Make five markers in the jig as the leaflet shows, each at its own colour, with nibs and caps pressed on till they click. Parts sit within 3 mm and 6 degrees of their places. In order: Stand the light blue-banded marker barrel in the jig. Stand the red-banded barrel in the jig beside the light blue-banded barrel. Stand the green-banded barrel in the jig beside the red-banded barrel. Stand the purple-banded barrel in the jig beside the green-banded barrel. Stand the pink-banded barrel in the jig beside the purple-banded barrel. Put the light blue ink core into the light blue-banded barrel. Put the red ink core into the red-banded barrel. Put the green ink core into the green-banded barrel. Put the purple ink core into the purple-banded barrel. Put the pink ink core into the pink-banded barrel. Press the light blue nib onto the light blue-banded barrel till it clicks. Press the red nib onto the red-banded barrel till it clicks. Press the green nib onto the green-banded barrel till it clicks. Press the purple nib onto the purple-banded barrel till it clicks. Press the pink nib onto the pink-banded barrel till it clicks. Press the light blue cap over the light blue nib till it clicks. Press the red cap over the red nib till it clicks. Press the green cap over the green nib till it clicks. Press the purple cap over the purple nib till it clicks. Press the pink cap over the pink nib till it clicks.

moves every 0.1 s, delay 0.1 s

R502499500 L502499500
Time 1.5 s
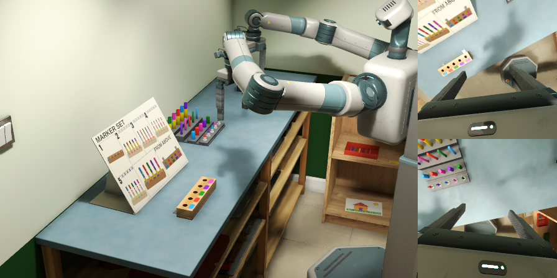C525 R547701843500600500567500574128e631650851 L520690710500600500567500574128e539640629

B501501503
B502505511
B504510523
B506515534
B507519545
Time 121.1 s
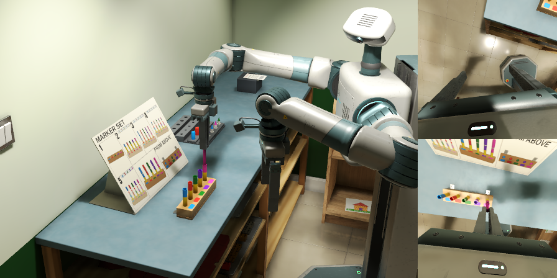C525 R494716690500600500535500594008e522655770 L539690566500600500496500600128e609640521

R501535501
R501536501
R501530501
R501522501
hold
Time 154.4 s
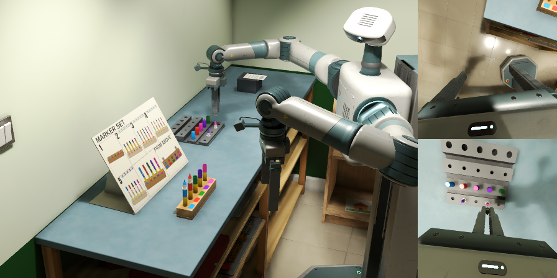C525 R505733817500600500536500593011e586667843 L539690566500600500496500600128e609640521

R485492434
R487493433e461497480
R489493432e460497478
R491493432e460496474
R492493432e460498473
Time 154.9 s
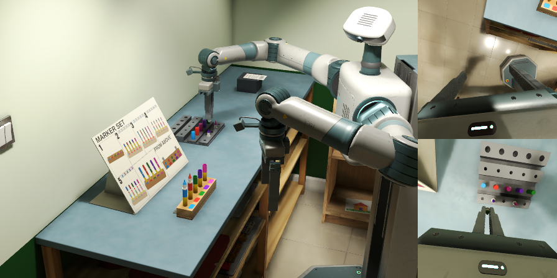C525 R498729789500600500536500593011e569666835 L539690566500600500496500600128e609639521

R492493432e460495470
R492493432e459496467
R493493433
R493492433
R494493433
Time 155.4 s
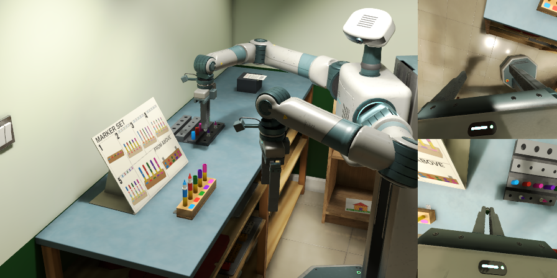C525 R494726756500600500536500593011e548664818 L539690566500600500496500600128e609640521

R494494432
R494494432
R494494432
R494493433e467494448
R495493433
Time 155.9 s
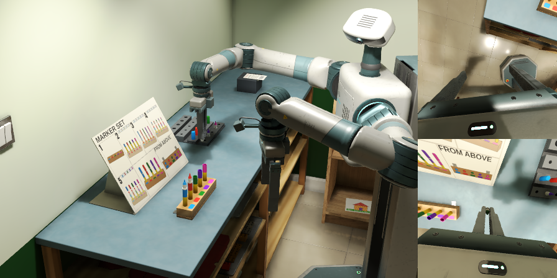C525 R491724727500600500536499593011e533662797 L539690566500600500496500600128e609640521

R495493433
R495494433
R494494433
R495495433
R495496433
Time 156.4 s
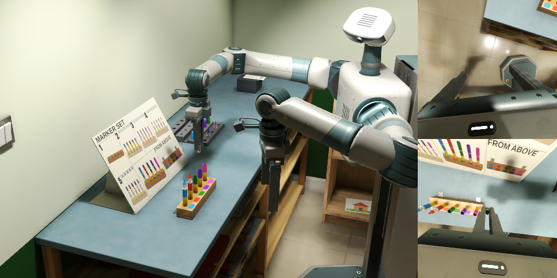C525 R488722700501600500536499593011e524660777 L539690566500600500496500600128e609640521

R496499434
R496504441
R497509451
R498512468
R499512483
